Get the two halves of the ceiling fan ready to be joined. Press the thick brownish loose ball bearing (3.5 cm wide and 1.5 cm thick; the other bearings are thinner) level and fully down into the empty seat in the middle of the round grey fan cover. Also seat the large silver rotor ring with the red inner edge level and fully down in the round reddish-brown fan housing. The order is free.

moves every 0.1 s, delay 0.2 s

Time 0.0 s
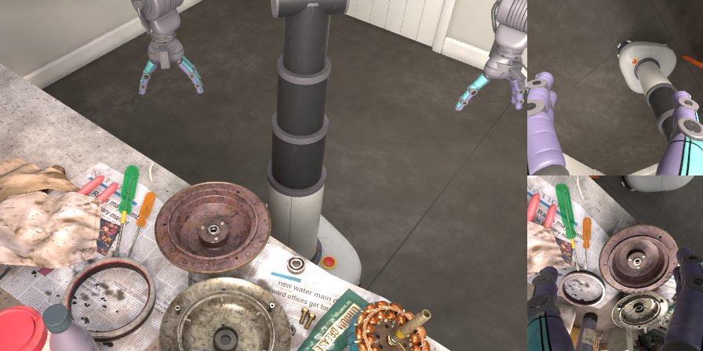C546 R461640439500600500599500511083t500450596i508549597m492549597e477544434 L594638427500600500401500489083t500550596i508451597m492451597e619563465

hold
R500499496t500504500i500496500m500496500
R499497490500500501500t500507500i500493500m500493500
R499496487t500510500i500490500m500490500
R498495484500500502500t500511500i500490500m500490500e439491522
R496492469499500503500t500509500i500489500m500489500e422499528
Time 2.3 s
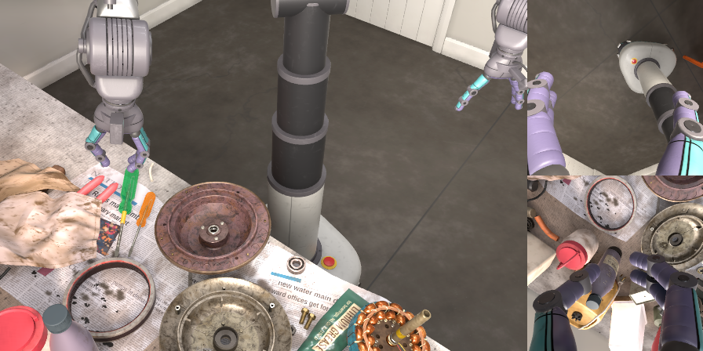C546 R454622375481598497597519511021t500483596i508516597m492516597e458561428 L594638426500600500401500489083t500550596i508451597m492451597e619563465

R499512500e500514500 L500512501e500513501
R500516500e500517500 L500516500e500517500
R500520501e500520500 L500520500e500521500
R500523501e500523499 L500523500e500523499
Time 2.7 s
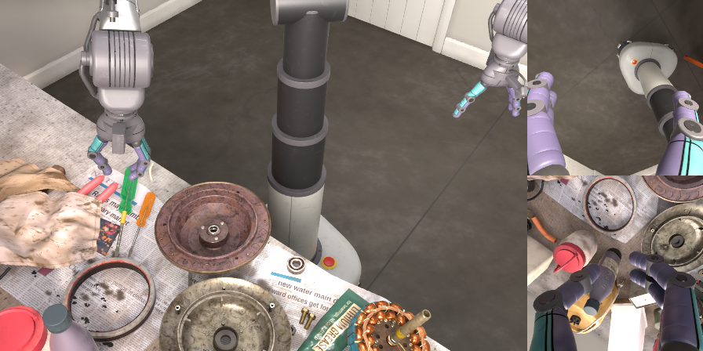C546 R454627375481598497598519511021t500483596i508516597m492516597e458565428 L594643427500600500401500489083t500550596i508451597m492451597e619567465

R500526500e501525499 L499526500e500524498
R500527500e501525498 L500527500e500524498
R500524500e500523499 L500525500e500523499
R500521501e500522500 L500522501e500521500
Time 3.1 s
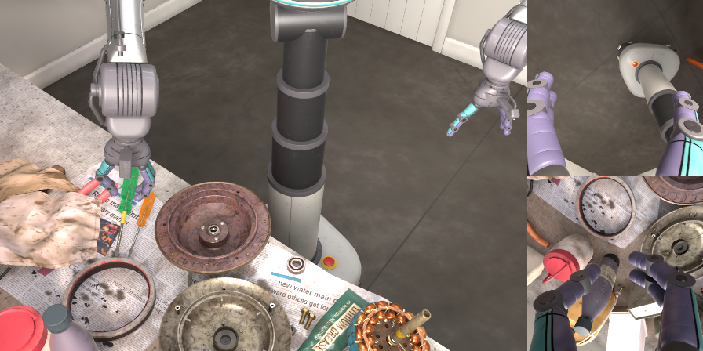C546 R454638375481598497597519511021t500483596i508516597m492516597e458575428 L594654426500600500401500489083t500550596i508451597m492451597e619577464

R500521501e500522500 L500520501e500521500
R500521500e500522500 L500520500e500521500
R500521500e500522499 L500521500e500521500
R500521500e500522500 L500522500e500522500
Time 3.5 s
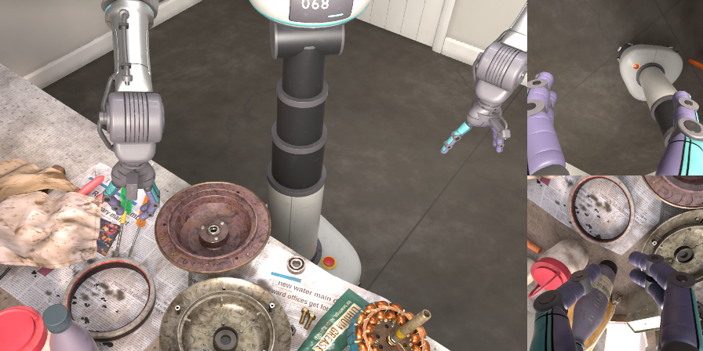C546 R454648375481598497598519511021t500483596i508516597m492516597e458585428 L594664427500600500401500489083t500550596i508451597m492451597e619587464

R500522501e500522500 L500522500e500522500
R500520501e500521500 L500520500e500521501
R500520500e500522500 L500520501e501521501
R500521500e501522499 L500521501e501522500
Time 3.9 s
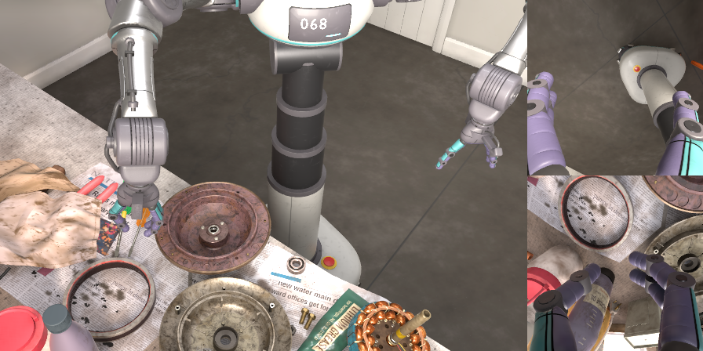C546 R454658375481598497598519511021t500483596i508516597m492516597e458595428 L594674426500600500401500489083t500550596i508451597m492451597e619597464

R499522500e501522499 L500522500e500522499
R500522500e500522500 L500522500e500522499
R500521501e500522500 L500521500e500521500
R500520501e500521500 L500520500e500521500
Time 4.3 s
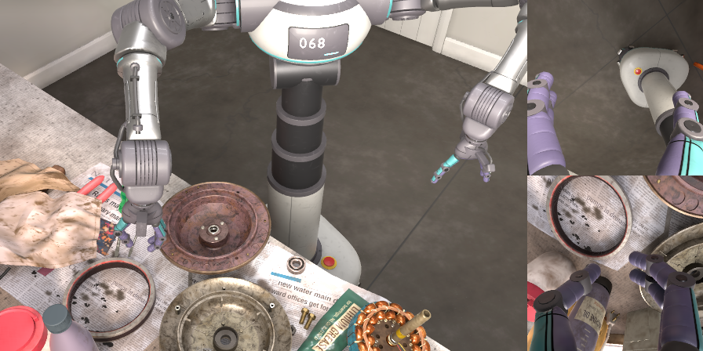C546 R454669375481598497597519511021t500483596i508516597m492516597e458607428 L594685427500600500401500489083t500550596i508451597m492451597e619609464

R500521500e500522500 L500521500e500522500
R500522500e500523499 L500522501e500522500
R500522500e500522500 L500521501e500522500
R500520500e500521500 L499520500e500521500
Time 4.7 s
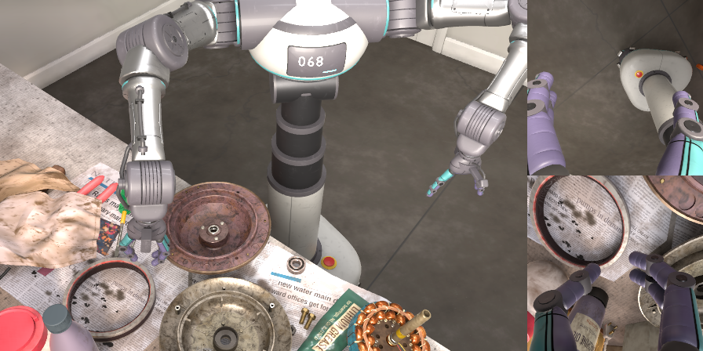C546 R454677375481598497597519511021t500483596i508516597m492516597e458614428 L594693426500600500401500489083t500550596i508451597m492451597e619616464

R500519500e500521500 L500520500e500521500
R500521500e500522500 L500521500e500522500
R500520501e500521500 L500520500e500522501
R500517501e500520501 L500517500e501520502
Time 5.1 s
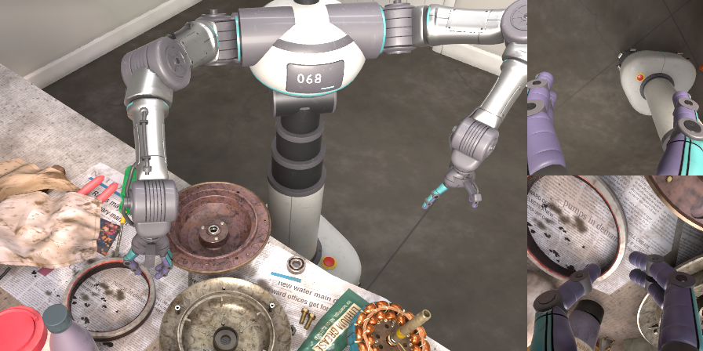C546 R454686375481598497597519511021t500483596i508516597m492516597e458623428 L594703427500600500401500489083t500550596i508451597m492451597e619625464

R500513500e500517500 L500514500e501517502
R500509500e500511500 L500510500e501511501
R500505500 L500505501e500505500
hold
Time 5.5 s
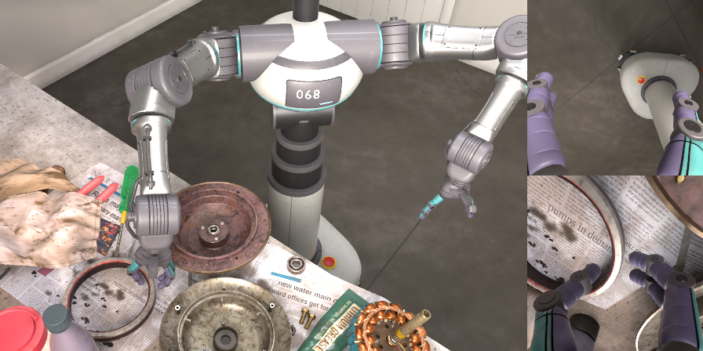C546 R454694375481598497597519511021t500483596i508516597m492516597e458632428 L594710426500600500401500489083t500550596i508451597m492451597e619634465

hold
R500508501
R500515501
R499515501
